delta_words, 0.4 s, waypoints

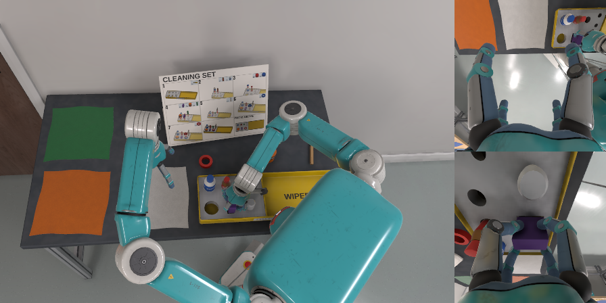R 119 1291 504, -15 99 -2, -63 -11 -77, 33, tips 0 -23 122, 24 0 123, 0 24 122, -24 0 122. L -132 945 463, 0 100 0, 66 0 75, 126, tips 0 73 123, 73 0 123, 0 -73 123, -73 0 123. Base. Camera 2167, 7 87 48, 100 -8 0

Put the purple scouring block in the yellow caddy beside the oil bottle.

R left 1 down 3 close 15t500512495i481498491m501483493r517498493 L right 0 tipaway 0
